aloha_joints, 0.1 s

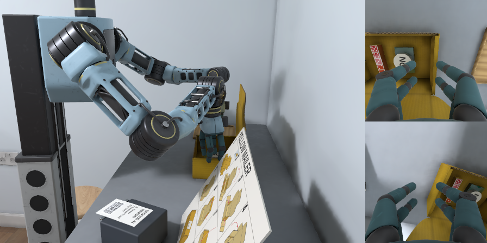R joints 40 22 -55 103 44 -104 -39, 432 -65 107, 5 3 -100, -14 99 2, 37, tips 19 -27 131, 19 27 131, -19 27 131, -19 -27 131. L joints 49 37 -57 93 59 -96 -55, 487 187 103, -2 0 -100, 17 99 0, 37, tips 19 27 131, 19 -27 131, -19 -26 131, -19 27 131. Torso joints 744. Base. Camera 265 -1012 501, 7 96 -28, 100 -7 0
[0.848, 0.647, -0.996, 1.621, 1.028, -1.684, -0.960, 0.34, 0.019, 0.027, 0.131, 0.019, -0.027, 0.131, -0.019, -0.026, 0.131, -0.019, 0.027, 0.131, 0.692, 0.385, -0.962, 1.799, 0.770, -1.810, -0.680, 0.33, 0.019, -0.027, 0.131, 0.019, 0.027, 0.131, -0.019, 0.027, 0.131, -0.019, -0.027, 0.131, 0.744, 0.000, 0.000, 0.000]

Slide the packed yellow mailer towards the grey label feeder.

[0.847, 0.680, -0.984, 1.609, 1.041, -1.682, -0.999, 0.33, 0.019, 0.026, 0.131, 0.019, -0.027, 0.131, -0.019, -0.027, 0.131, -0.019, 0.026, 0.131, 0.724, 0.253, -0.945, 1.640, 0.748, -1.849, -0.519, 0.34, 0.019, -0.027, 0.131, 0.019, 0.027, 0.131, -0.019, 0.027, 0.131, -0.019, -0.027, 0.131, 0.744, 0.000, 0.000, 0.000]
